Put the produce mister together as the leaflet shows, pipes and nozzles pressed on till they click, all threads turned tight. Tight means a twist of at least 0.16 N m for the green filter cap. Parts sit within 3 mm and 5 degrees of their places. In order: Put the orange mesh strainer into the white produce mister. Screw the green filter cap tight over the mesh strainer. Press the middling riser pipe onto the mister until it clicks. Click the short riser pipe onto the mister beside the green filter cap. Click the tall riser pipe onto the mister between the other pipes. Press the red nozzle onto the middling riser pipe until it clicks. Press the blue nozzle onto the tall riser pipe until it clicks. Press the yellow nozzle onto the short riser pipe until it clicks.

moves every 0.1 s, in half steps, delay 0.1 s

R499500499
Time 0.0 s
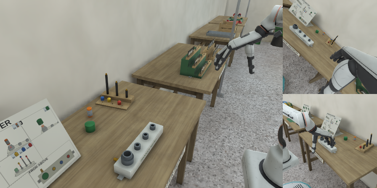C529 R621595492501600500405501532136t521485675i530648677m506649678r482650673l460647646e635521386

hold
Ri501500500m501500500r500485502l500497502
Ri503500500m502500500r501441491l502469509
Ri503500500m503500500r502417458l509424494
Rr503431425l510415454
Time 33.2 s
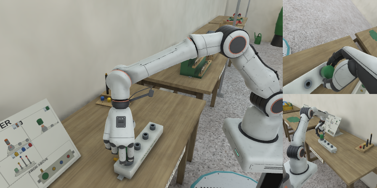C529 R488647402499595530503530405053t521528677i534602678m509602678r486557593l470556584e580545430

R504500502500502500500t500508498i500497499m500495499r500500499l500500499
Rt501518496i499492498m500490498r500501496l500500496
Rt502526494i499487497m500487496r500500496l501501496
R501498502500510500500m500488497r500500496l501501496
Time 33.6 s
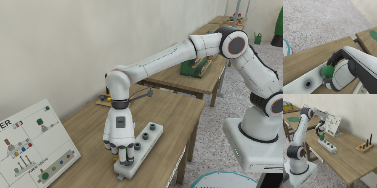C529 R488647402499596530503530404050t521530676i534601678m509601677r486557592l469556583e579545431

R499498503500534500500m500487497r500500496l501501497
R497498502502558499500r500500496l501501497
R496498505503572501500r499501496l500501497
R496498505503580501500r499501496l500501497
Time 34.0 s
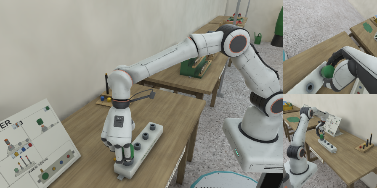C529 R487647402507596528481529406048t521530676i534600678m509601678r486557586l470557578e581543431

R497498506501580502500
R497498506503576501500r500501497l500501497
R498498508503574501500
R498498508503572501500r500502498l500501498
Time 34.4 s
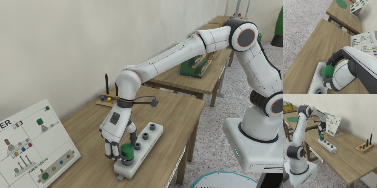C529 R487647402522596519432529433048t522530676i534600678m509601678r486558582l469559574e587539432

R500498507504568500500
R500498507503568498500
R501498509503570498500r499502499
R501498509503570498500
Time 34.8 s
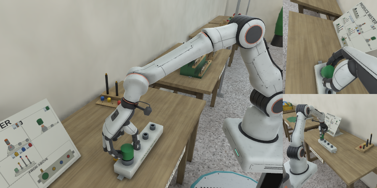C529 R487647403528596508409529471049t522530676i534599678m509600678r486560580l469560573e591536430

R503498510503570498500
R503498510502574499500
R503498510501578497500
R505498509501582497500
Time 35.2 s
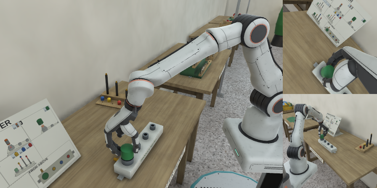C529 R487647403527596491408529528048t523530676i534599678m509600678r485561580l469560573e593535428

R506498510502590496500
R508498509501598495500
R510498508500604496500
R511498507500606496500
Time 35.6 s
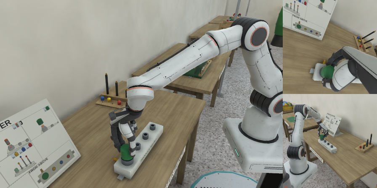C529 R487647404516596476446529579048t523529677i534599678m509599678r485561580l469560573e591537425

R510498506500606496500
R511498503498606497500
R513498502498606497500
R512498500496606498500
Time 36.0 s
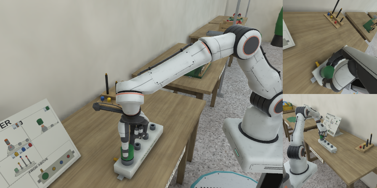C529 R487647404496596472509529595048t522529677i534598677m509599678r485561580l469560573e584543421

R511498498496606498500
R510498497496606498500
R507498496497606499500t501527494i498492498m500490496
R506498494496604500500
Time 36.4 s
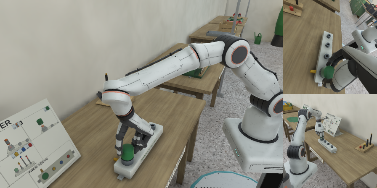C529 R488647404475596486580529552048t521529677i534598677m509599678r485561580l469560573e576551421

R504498495496590500500
R502496496496568500500
R503496498497538502500t505526495
R503496501497512502500
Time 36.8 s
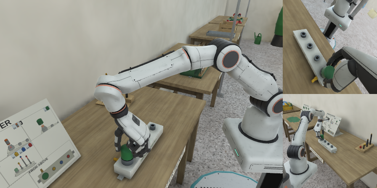C529 R488648403472596505595529491048t519529676i533598677m509600677r485561580l469560573e572555423

hold
hold
Rt503520496i499493499m500491498
R504494502t501507499i500498499m500497499
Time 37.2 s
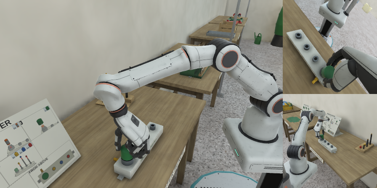C529 R488648403472596505595529486048t520529677i533598677m509600677r485561580l469560573e572555423

Rt500499500i500501500m500501500
R504494502497496502500t500499500i500501500m500501500
R502494503497474502500t500499500i500502500m500502500
R502496503498446501500t501499500i500503500m500502500
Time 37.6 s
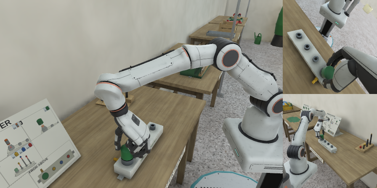C529 R488647404471596504595529489053t519527677i533600678m509601678r485561580l469560573e573554424

R501498506500420500500t501496500i500506500m500506500r500499502l500499502
R500498507500402500500t501491499i500511500m500510500r500500505l500500504
R498498508498394501500r500499506l500498505
R497500506500392500500t501497500r500499504l502497508
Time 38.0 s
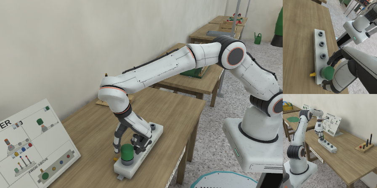C529 R488647404474596485583530547068t521520676i533609678m509610678r485560583l468559576e575552422

R496498505501392502500r501496506l502497505
R495498503501392502500t500502500r500498507l501498504
R495498503501394502500t500502500r500498505l500500503
R494498501500396500500t500501500r500500503
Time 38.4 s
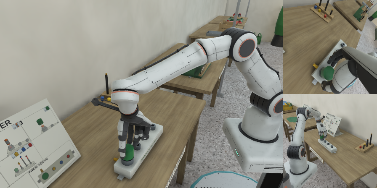C529 R488647404493595471524530592071t521520676i533612677m509612678r486557591l469555582e582545421

R492496498500394500500r500500502l501500502
R492496498499394503500
R495498496499392503500
R497498495499396503500
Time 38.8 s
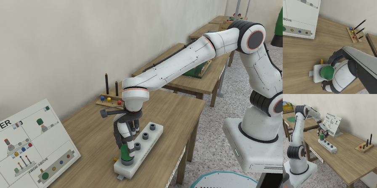C529 R487647404517595475450530581071t521520676i533612677m509612678r486557594l470556585e589539424

R496496493499406503500
R497496495498414504500
R499496494497420502500
R500498496497426502500
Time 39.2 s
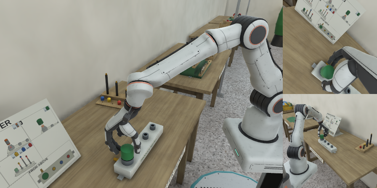C529 R487647404529595492410530530071t521520676i533612677m509612678r486557594l470556585e592536427

R500498496497430502500
R501498495497430502500
R503498494497430502500
R504498495497432502500
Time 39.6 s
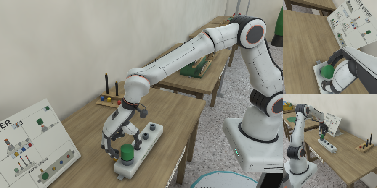C529 R487647403529595508407530479071t521520676i533612677m509612678r486557594l470556585e591536430

R502496496496432500500
R504496495497430499500
R504498495497426499500
R506498494497426499500t500505500i500496500m500496500
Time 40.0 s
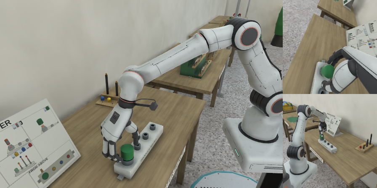C529 R487647403522595521430531435071t521520676i533612677m509612678r486557594l470556585e588538431

R507498496497424499500
R508498498497420499500t500505500i500496500m500496500
R506498499497424499500t500504500i500496500m500496500
R506498499497434499500t500504500i500496500m500496500
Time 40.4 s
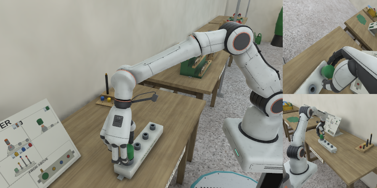C529 R488647403506595530478530407061t521525676i533608678m509608678r486557594l470556585e583542431

R504500500497458499500i500496500m500496500
R503502501t500503500i500497500m500496500
R503502501499498498500t500503500i500497500m500496500
Rt500504500i500502500m500501500
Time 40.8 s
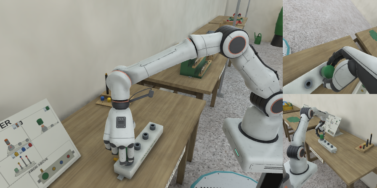C529 R488647402499596530502530405053t521529676i533603678m509603677r486557594l470556585e580545431

Rt500502500i500501500m500499500
R501498502t501512498i500495500m500495499r500501497l500500497
Rt502520496i499490499m500490498r500500496l501500496
R500498500500522500500t502524495i499489498m500489497r500500496
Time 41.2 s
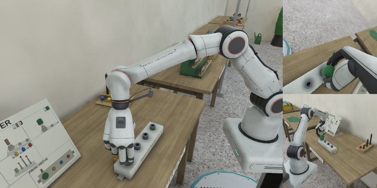C529 R488648402499596530502530404050t522531676i534603678m509602678r486557592l470556583e580545431

R498498501500548500500t502525494i499488497m500487496r500500496l501501496
R497498502500566500500i499489498r500500496
R495498503500576500500r500501496l501501497
R496498505503580501500r500501496l500501497
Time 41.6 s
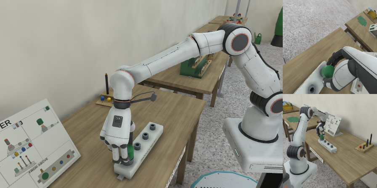C529 R487648402509596528473529408049t521531676i534601678m509601677r486557588l470556579e582543431

R496498505503578501500
R497498506503574501500r499501496l500501497
R497498506503572501500
R498498508503570501500r499501497l500501497
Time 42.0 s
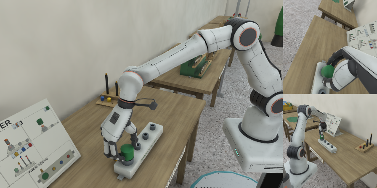C529 R487648403525596516423529444049t522531676i534601678m509601677r486558583l470558575e588538431

R498498508503568501500
R500498507503568498500r500502498l500501498
R501498509503568498500
R501498509503570498500
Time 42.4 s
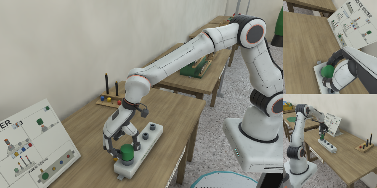C529 R487648403529596502405529490049t523531676i534601678m509601677r486560580l469559572e591536430

R501498509503572498500
R502498511503576498500
R503498510502580496500
R504498511501586497500
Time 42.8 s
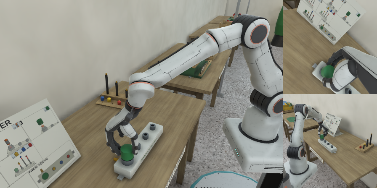C529 R487648403526596486414529542049t523530676i534601678m509600677r486560580l469559572e593535428

R506498510501594497500
R508498509502600496500
R510498508501604495500
R510498508500606496500
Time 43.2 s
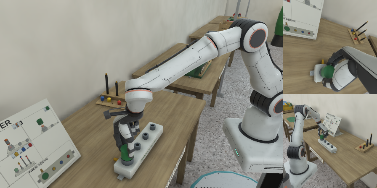C529 R487648403510596473463529588049t522530677i534600678m509600677r486560580l469559572e590538424

R511498507498606497500
R512498505498606497500
R511498503498608497500t501527494m499490497r500501499
R512498500498608497500
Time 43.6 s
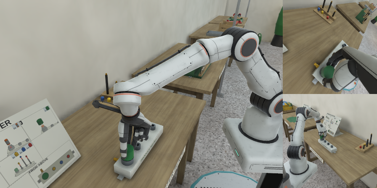C529 R488648404487596474537529588049t521530677i534600678m509600677r486560580l469559572e583544421

R511498498496606498500
R510498497496606498500
R509498495496606498500
R507498496496598500500
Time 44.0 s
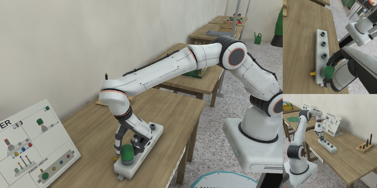C529 R488648403472596491589529535049t520530676i534600678m508600677r486561579l469559572e575552421

R505498497496580500500
R503496498496554500500t505526494
R504496500496524500500
hold
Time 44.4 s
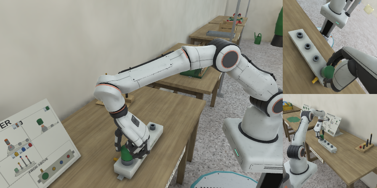C529 R488648403471596505595529487049t519530676i534600678m508600677r486561579l469559572e572555423

hold
R504496502498500501500t502514498i499495499m500495499
R504494502t499500500i500499500m500499500
Rt500499500i500501500m500501500
R504494502498496501500t500499500i500502500m500502500
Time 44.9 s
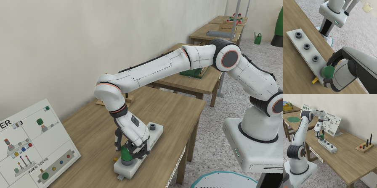C529 R488648403471596505595529486050t519529677i533600678m508600678r486561579l469559572e572554424

R502496503498472501500t501499500i500502500m500503500
R503496505498442501500t501498500i500503500m500503500
R502498508500414500500t501492500i500508500m500508500r500498505l501498505
R501498509501396502500t501491499i500509500m501509500l500498504
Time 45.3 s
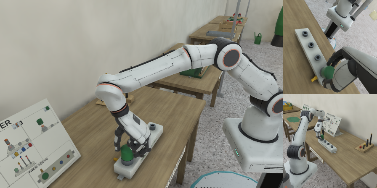C529 R488648404471596498595530506056t520526677i533603678m508604678r486561579l469559572e573553423

R498498508501388502500t501495500i500507500r500498510l501497508
R498498508500386500500r500498507l501499504
R494498506502388499500r500500505
R493498504503388501500t500501500r500500503l500500502
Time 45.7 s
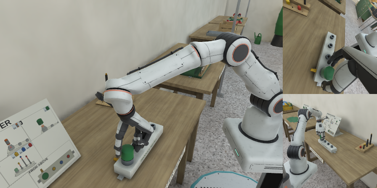C529 R488648404481595476561530573072t521519677i533612678m509612678r486558589l469556580e579548421

R494498501501388502500r500500503
R494498501501386502500l500500502
R493496500501386502500r500499502l501500502
R494496497499388503500l501500502
